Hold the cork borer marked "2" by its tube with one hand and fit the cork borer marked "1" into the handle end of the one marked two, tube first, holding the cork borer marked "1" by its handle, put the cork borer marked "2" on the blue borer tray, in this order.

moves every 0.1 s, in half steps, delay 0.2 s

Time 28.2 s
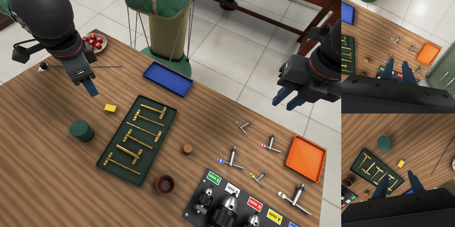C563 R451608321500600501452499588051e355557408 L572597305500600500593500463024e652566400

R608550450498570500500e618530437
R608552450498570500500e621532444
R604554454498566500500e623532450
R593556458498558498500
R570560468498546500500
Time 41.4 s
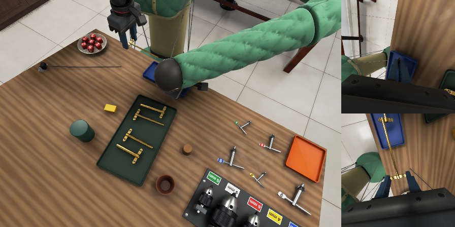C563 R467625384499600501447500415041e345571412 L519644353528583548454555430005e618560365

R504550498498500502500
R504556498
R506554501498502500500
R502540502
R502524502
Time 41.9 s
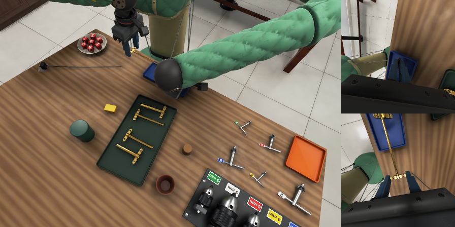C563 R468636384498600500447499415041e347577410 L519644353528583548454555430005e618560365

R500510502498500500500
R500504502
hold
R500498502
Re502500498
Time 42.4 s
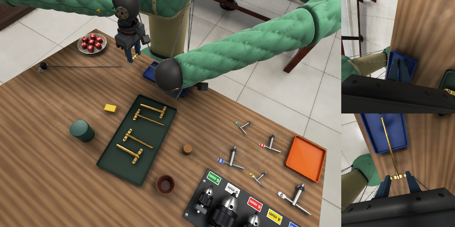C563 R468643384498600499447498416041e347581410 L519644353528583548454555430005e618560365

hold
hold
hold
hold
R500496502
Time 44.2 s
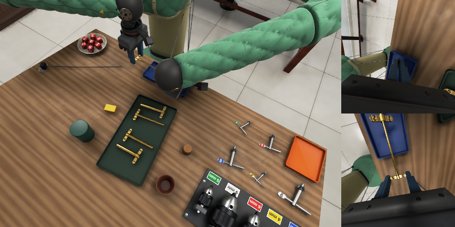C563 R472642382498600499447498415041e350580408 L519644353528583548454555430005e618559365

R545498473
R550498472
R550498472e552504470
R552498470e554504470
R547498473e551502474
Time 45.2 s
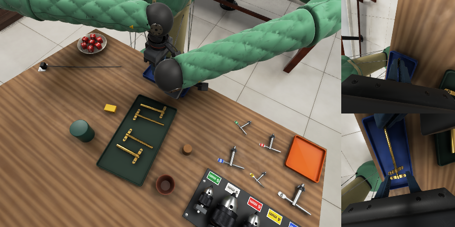C563 R494643368498600500446498416041e372581395 L519644353528583548454555430005e617560365

R502496500
hold
hold
hold
R500496502
R502496500
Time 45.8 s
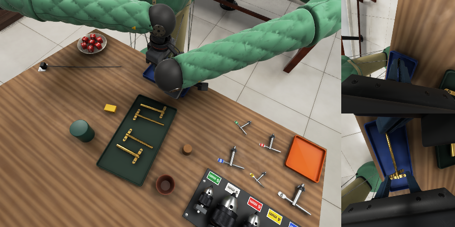C563 R495643367498600499447498416041e374581394 L519644353528583548454555430005e617560365

hold
R500498502
hold
R498496504
hold
hold
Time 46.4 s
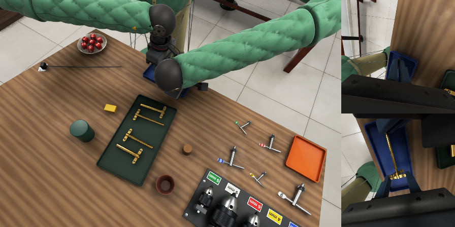C563 R495643367498600499447498416041e374581394 L519644353528583548454555430005e617560365

hold
R500498502500500500517
hold
hold
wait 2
R495494506
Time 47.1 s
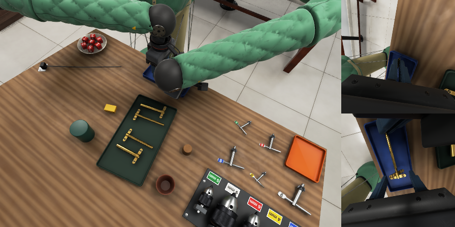C563 R495643367498600499447498416058e374581394 L519644353528583548454555430005e617560365

R489490509
R476478517 L498498504494500503500
R463466526 L495500506485500510500
R450450534 L491502511470498519500
R441440539 L486504515457498527500
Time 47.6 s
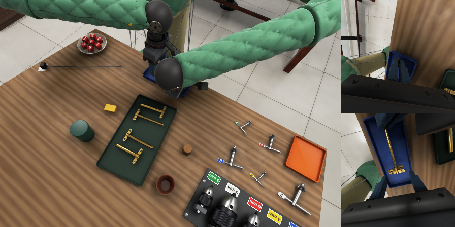C563 R492641369498600499447498416058e371580395 L519644353527585545454553429005e618560365

R435430543 L484508514450498530500e555518543
R435428543 L485510510454498529500e550518540
R435430541 L485512506465500522500
R439434537e445468542 L489514505476500515500
R454452529 L492512503485500508500
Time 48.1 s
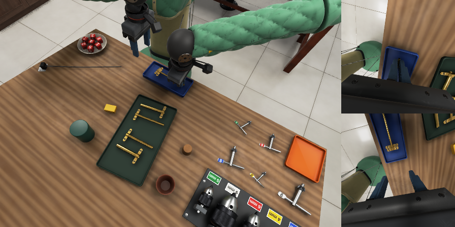C563 R476625379498600499446498416058e356572404 L515647355505599510447511416005e631563375

R470468519 L496508502491500505500
R487484511 L498504502
hold
hold
L500496502
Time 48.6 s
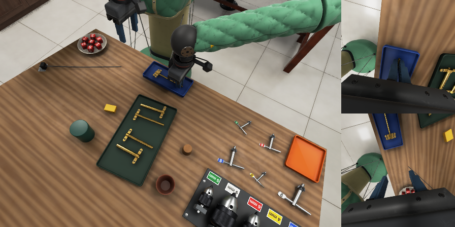C563 R468616384498600499447498415058e346566412 L514650355499600500447500415005e635566378

R498498504
hold
hold
R498498504
hold
hold
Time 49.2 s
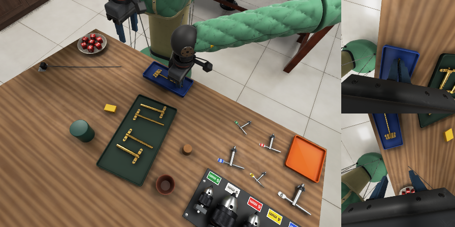C563 R468616384498600499447498416058e346566412 L514650355499600500447500415005e635566378

hold
L498498502500500500519
hold
hold
hold
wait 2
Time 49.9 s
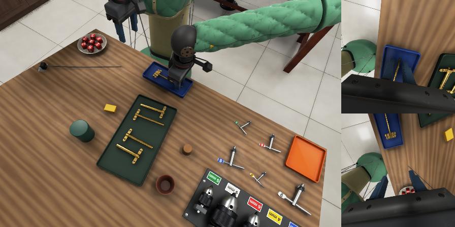C563 R467616384498600499447498416058e346566412 L514650355499600501447500415024e635566378

L500494502
L500486502
L502470502
L504450500
L508430497
L519414490
L528404485e519484526
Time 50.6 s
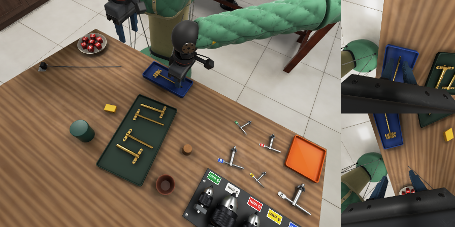C563 R467616384498600499447498416058e346566412 L514644355499600501447500415024e636565379

L530402483
L526412485
L519438488
L511464493
hold
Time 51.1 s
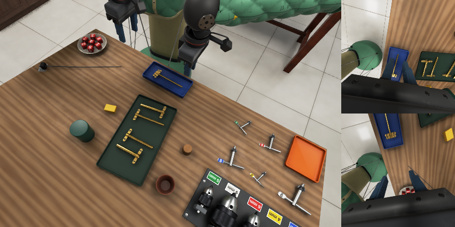C563 R467616384498600499447498416058e346566412 L521621351499600500447500415024e642563387

L500494502
hold
hold
hold
hold
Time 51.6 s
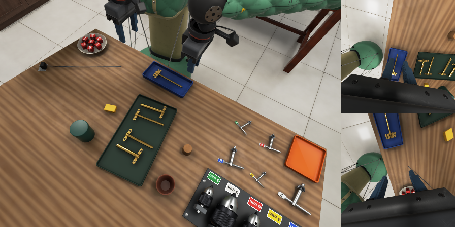C563 R467616384498600499447498416058e346566412 L522617350499600501447500415024e643562388

hold
hold
hold
hold
hold
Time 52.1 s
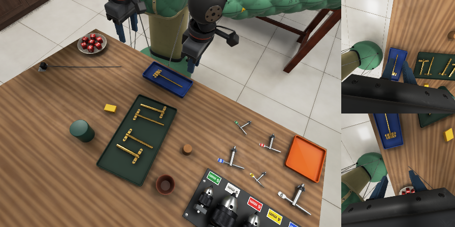C563 R467616384498600499447498415058e346566412 L523617350499600501447500415024e643562388

done
